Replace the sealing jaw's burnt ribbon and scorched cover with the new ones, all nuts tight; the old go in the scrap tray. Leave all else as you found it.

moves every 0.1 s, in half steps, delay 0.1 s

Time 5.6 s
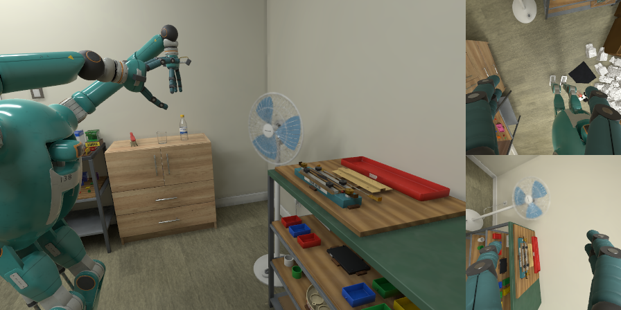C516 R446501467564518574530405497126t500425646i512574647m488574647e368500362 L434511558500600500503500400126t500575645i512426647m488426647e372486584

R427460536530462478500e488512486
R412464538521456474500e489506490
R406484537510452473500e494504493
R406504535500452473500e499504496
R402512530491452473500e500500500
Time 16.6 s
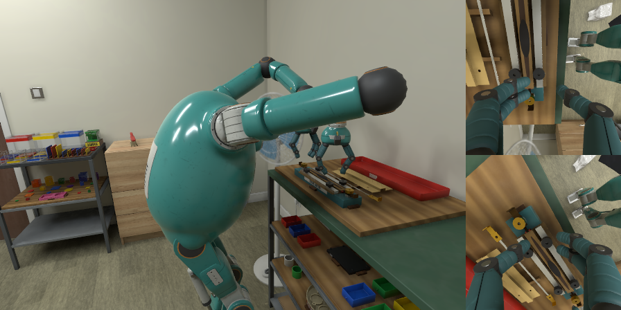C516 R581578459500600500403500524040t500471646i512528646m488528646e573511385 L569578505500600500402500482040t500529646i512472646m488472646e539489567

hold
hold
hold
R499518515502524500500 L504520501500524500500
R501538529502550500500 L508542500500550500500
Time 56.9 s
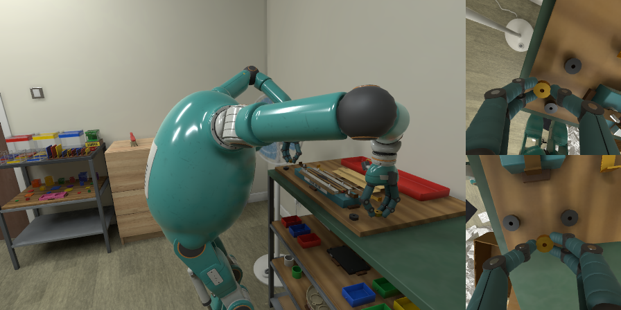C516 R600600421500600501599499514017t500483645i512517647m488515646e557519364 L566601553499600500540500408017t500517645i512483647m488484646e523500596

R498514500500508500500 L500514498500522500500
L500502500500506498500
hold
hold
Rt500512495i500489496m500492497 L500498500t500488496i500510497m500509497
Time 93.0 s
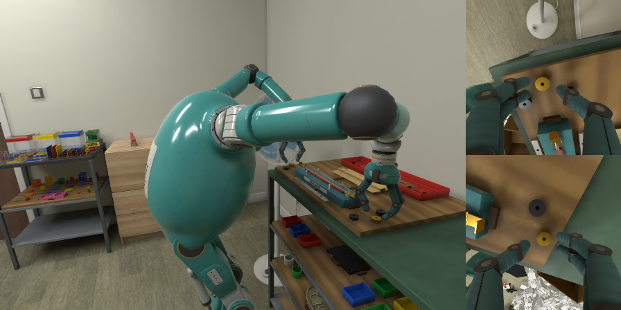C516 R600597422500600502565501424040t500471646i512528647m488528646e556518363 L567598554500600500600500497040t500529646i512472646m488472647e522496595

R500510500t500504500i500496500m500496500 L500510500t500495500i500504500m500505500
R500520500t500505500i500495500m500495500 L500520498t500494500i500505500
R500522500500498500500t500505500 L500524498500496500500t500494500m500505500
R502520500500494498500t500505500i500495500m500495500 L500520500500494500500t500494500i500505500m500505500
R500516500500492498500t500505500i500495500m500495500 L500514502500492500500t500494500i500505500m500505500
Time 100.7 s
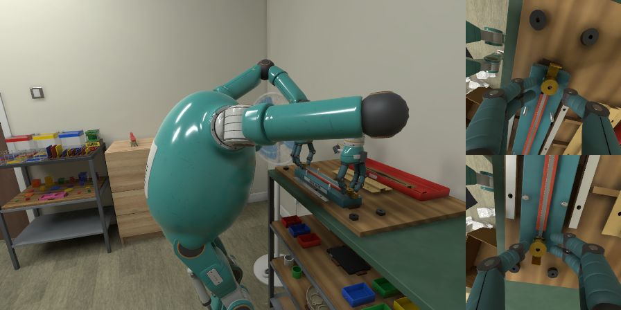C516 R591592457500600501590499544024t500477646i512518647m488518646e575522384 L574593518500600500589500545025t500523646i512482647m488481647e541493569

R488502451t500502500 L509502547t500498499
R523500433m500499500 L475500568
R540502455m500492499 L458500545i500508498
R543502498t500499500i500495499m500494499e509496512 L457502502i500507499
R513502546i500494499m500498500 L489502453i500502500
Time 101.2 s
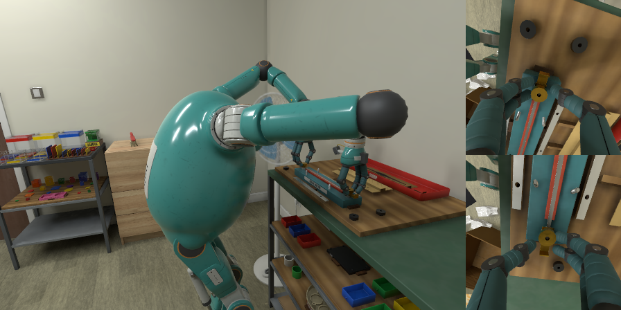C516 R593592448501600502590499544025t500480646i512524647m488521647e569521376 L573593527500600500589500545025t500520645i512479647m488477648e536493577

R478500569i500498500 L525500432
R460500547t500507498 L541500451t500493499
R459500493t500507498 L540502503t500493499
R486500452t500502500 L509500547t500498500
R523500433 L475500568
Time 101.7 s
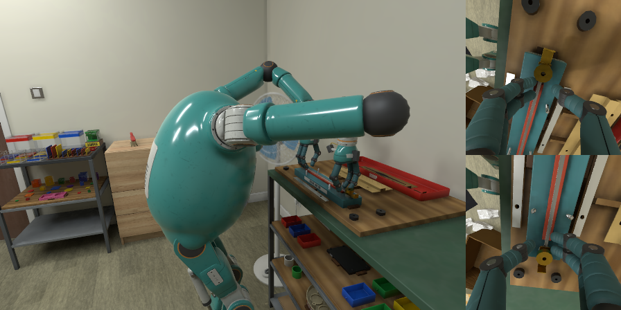C516 R588592455501600502590499544024t500480645i512519647m488524648e572521380 L578593519499600500589501545023t500520645i512477648m488481647e540495573

R543502457m500491498 L458502545t500501500i500508498e467482541
R543502498m500494498 L457502502i500506498e486480503
R513502546i500495498m500498499 L489500453i500502500e516490463
R477500567i500498500 L525500432
R458500547m500501500 L541502451t500493498
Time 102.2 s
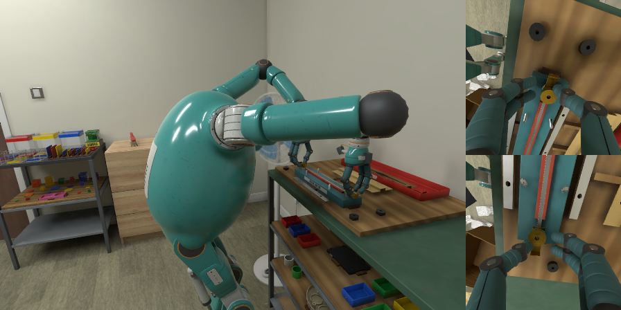C516 R593592453499600501590500544029t500472647i512519646m488518646e574523383 L572593521500600500589500546030t500528647i512481647m488481647e540493571

R458498496t500507498 L542500502t500492498
R488500451t500502499 L509498547t500498500
R523502433e463486451 L473500568i500501499
R541504457m500491498 L456502546i500508497
R543502498i500495498m500493499 L457502502i500506498m500504499
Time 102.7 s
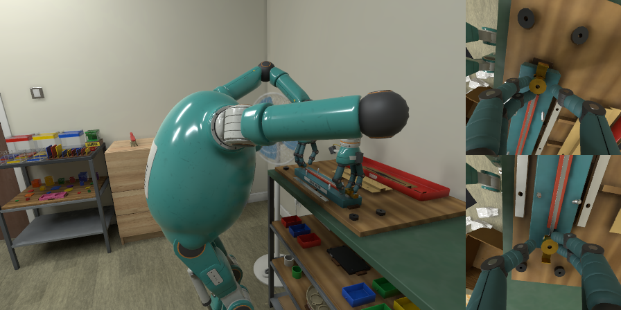C516 R592592448501600502590498544026t500480645i512525648m488522647e569521377 L574593526500600500589501545026t500520646i512478647m488476648e536494577

R513502544i500495498m500498500 L491500453i500502500m500504499
R479500567 L525500432
R460500547 L540502451t500493498
R458500498t500507499i500501500 L542502502t500492498i500499500
R488500451t500502500 L512500549t500498499e483500533
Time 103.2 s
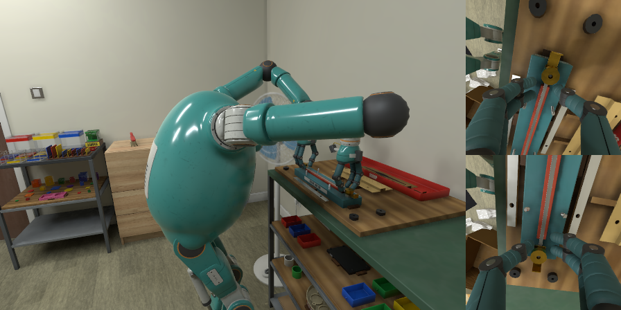C516 R590592457500600501590499544023t500479646i512518646m488518647e575523384 L576593517500600500589500545024t500522646i512481647m488481647e541495570

R523500433 L475500568e464488554
R540502455t500499500m500492498 L455500544t500501500i500509498e468484539
R543504498i500495499m500494498 L455502503i500507498e487486507
R513502546i500494499m500498499 L491502455500502500500i500502499e515494470
R477500567i500498500 L525502432m500501500
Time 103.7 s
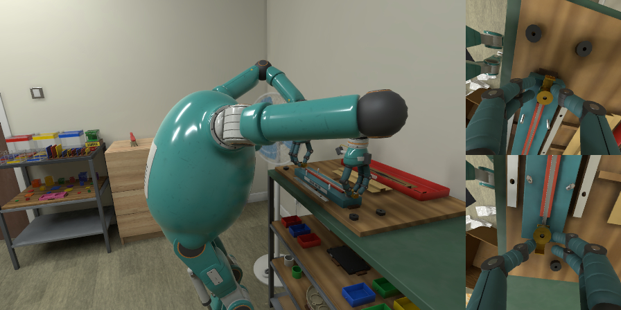C516 R595592449500600502590499544023t500480645i512521647m488519647e570521378 L571593526500600500589500545023t500521645i512481647m488480647e536493577

R460498547t500507499 L541500449t500493499
R459500500 L541500498t500493499i500500501
R490500469m500501501e481488474 L507498529t500498500
R523500461 L474500537
R525502467t500499500m500496500 L473504533t500501500
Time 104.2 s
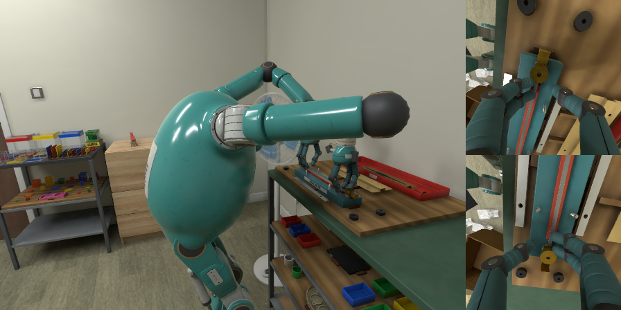C516 R588592455500600502589499545024t500480646i512519647m488523647e573522381 L578593519500600499589501545023t500519646i512478648m488481647e540495572

R510502489t500499500m500495499 L490500511i500505499
R504500499 Li500501499
Rm500499499
Rt500505500i500496500m500495500 Li500505500m500505500
R500500500500502500500i500495500m500495500 L500500500500502500500
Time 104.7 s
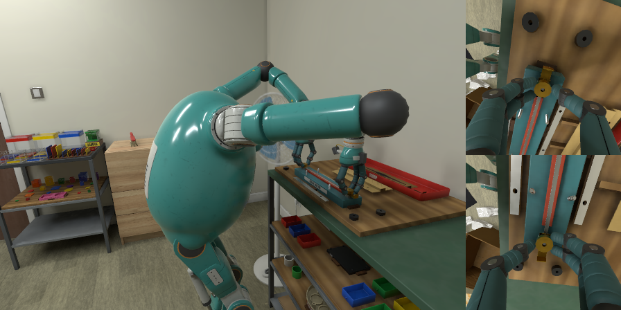C516 R592592451500600501590499544022t500480646i512519647m488518646e571521379 L574593524500600500589500545023t500521646i512481646m488481647e538494575

R500500500500506500500t500505500i500495500 L500500502500506500500m500506500
R500502500500508500500t500507497i500495498m500496498 L500500502500508500500t500498499i500501499m500502499
R500502500500512500500t500519491i500485494m500486494 L500500502500512500500t500486495i500510496m500511496
R500502498500528500500t500530483i500476489m500477489 L502500501500526500500t500474488i500519491m500520491
R500500498500544500500t500532480i500474487m500475487 L502500501500544500500t500466481i500526487m500527486
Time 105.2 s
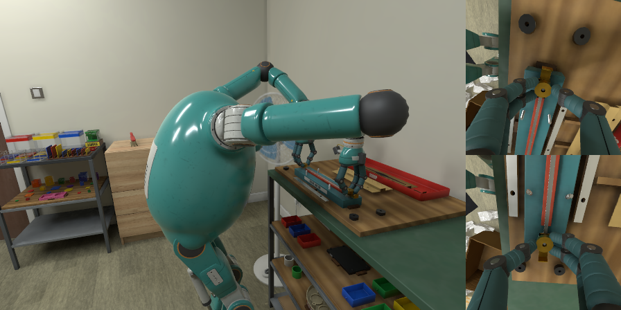C516 R591592451500600502595499532015t500484645i512517647m488515646e571521379 L574593524499600500594501533017t500518645i512485646m488484647e538495576

R502498500500550500500t500532481i500473487m500475488 L500500500500552500500t500468482
R502498500500552500500 L500498500500552500500m500528486e499506506
R502498500500554500500 L500498500500554500500
R502498500500554500500 L501498498500554498500m500527487
R501498498500556500500 L500498498500552498500
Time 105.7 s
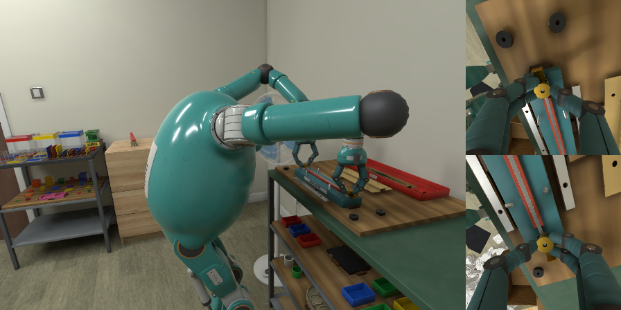C516 R591593451500600502599500490014t500484645i512516646m488515646e571521379 L574593524499600500599501489015t500517645i512487646m488484646e538497577

R501498498500552500500e501494504 L499498496500550500500i500520491m500528486
R501498498500532500500 L499498496500532500500e501500498
L499498496500512500500
hold
hold
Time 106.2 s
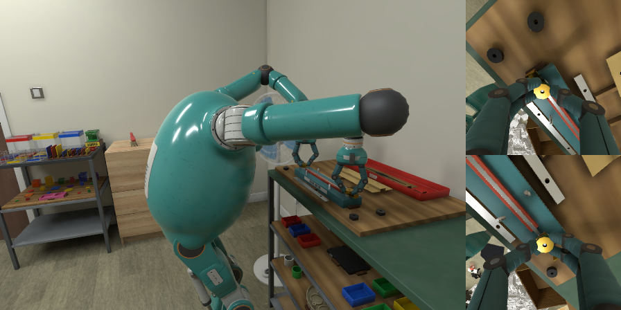C516 R591593451501600502593500463014t500484645i512516646m488515646e571521379 L575593524499600500593501462014t500517644i512489645m488484647e538499578

L499498496500524500500
L499498496500548500500
L500500498500556498500
L500500500500552498500i500523489
L500500500500534500500
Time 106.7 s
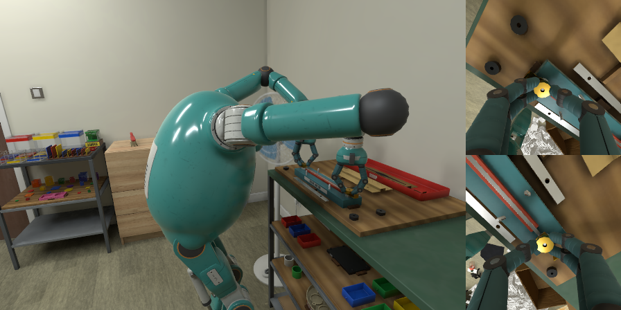C516 R591593451501600502593500463014t500484645i512516646m488515646e571521379 L574593523500600500576500435014t500517644i512487646m488486646e539500579

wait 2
R501496498t500524488i500480492m500481492 L502498501t500476488i500519491m500519491
Rt500509497i500493498m500493498 Lt500492497i500507498m500507498
Rt500499500i500501500m500501500 Lt500501500i500499500m500499500
R501496498t500498500i500502500m500502500 L502496501t500502500i500498500m500498500
R501496498t500497499i500503499m500503499 Lt500503500i500497500m500497500
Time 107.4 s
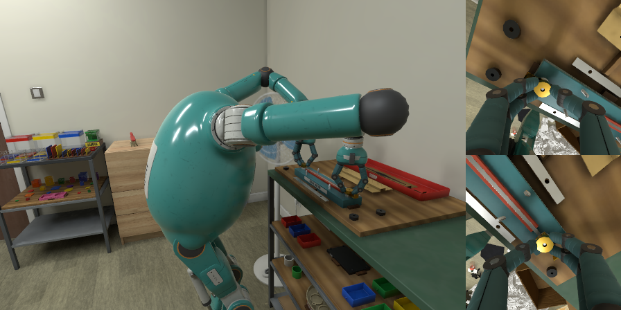C516 R591592451501600502593500462017t500483645i512517647m488516647e571521379 L574593523500600500569501428016t500518645i512485647m488485647e539501579

R501492498t500497499i500503499m500504499 L502494501500498500500t500504500i500497500m500497500
R500476500500502500500t500490499i500510499m500510500 L500476502500478500500t500511500i500487499m500488499
R500462502t500490500i500509500 L499460504500458500500t500508501i500489500m500488499e484468500
R506470509t500493501i500506501m500507501 L492464527500450500500m500491499
R514490515 L485476549500448500500i500497500m500497500
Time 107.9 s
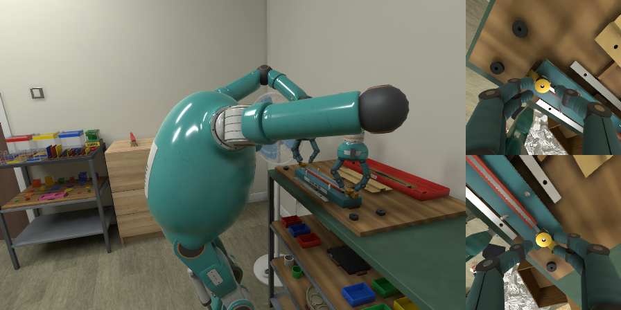C516 R592587451500600502592500461035t500473645i512526646m488524646e570518379 L574588524500600500580500439036t500528645i512475646m488475646e537497580

R513502518 L484486551500446502500
R512500514m500501500 L487488540500452500500
L493492520500472500500
R502500501 L498498507500490500500
hold
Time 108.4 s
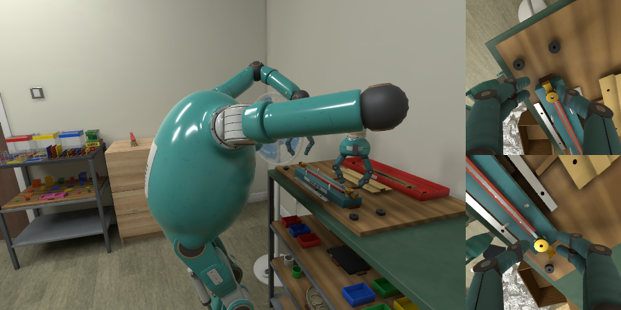C516 R594586454500600502592500461040t500471646i512528647m488527647e573519382 L571583534500600500598500478040t500529646i512472646m488471646e529493587

hold
Rm500501500
Rt500493502i500507502m500507502
Rt500480504i500522503m500522503
Rt500466503i500534502m500536502
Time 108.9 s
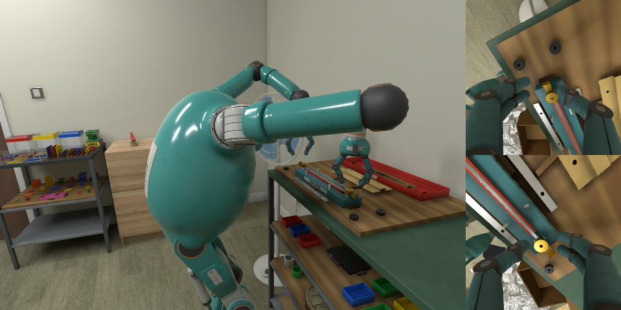C516 R595586454500600502592500461053t500464648i512535649m488535649e573519382 L571584534500600500598500479040t500529646i512472646m488472646e529493587

Rt500462499i500535499m500537499
Ri500528496m500528496
Rt500484496
Rm500506498
hold
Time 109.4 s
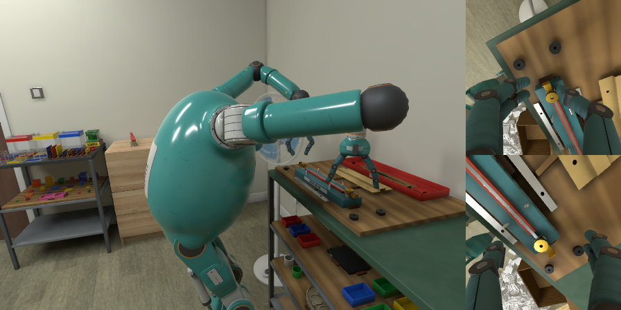C516 R595586454500600502592500461126t500426646i512573647m488573647e573519382 L571584534500600500598500478040t500529646i512472646m488472646e529494587

R502500501500498500500t500503499i500496500m500496500 L500498500500504500500t500505500i500496500m500496500
R513500519500488500500t500512499i500488500m500488500 L500498500500520500500t500513500i500487500m500488500
R525500541500476500500i500488500m500488500 L500500500500538500500t500521500i500479500m500480500
R540502564500472500500t500511500i500489500m500489500 L500502500500546500500t500526500i500474500m500474500e500504502
R552502580500472500500t500508500i500489500m500489500 L500500500500548500500t500527500i500472500m500472500
